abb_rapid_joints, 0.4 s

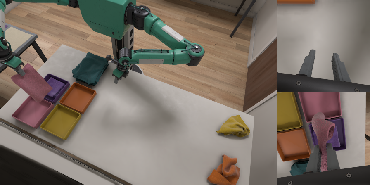R joints 116 29 -112 78 -67 86 -136, 685 -190 310, 1 0 -100, -1 -100 0, 12. L joints 86 71 -86 135 86 -77 -34, 433 254 182, 15 -20 -97, -97 14 -18, 34. Torso joints 609. Base. Camera 937 576 1049, -47 -17 -86, -40 92 4
T_ROB_R: MoveAbsJ [115.6,29.2,-112.4,77.6,-66.9,85.9,-136.1], vmax, fine, tool0;
T_ROB_R: g_MoveTo 12.1;
T_ROB_L: MoveAbsJ [85.6,70.7,-85.7,135.3,86.2,-76.7,-34.2], vmax, fine, tool0;
T_ROB_L: g_MoveTo 34.2;
Set_torso [608.8];
Set_base [0.0,0.0,0.0];

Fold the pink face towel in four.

T_ROB_R: MoveAbsJ [119.5,35.8,-113.4,90.3,-66.8,85.1,-130.7], vmax, fine, tool0;
T_ROB_R: g_MoveTo 8.2;
T_ROB_L: MoveAbsJ [85.4,70.7,-85.8,135.3,86.0,-76.6,-34.2], vmax, fine, tool0;
Set_torso [610.1];
Set_base [0.0,-0.1,0.0];
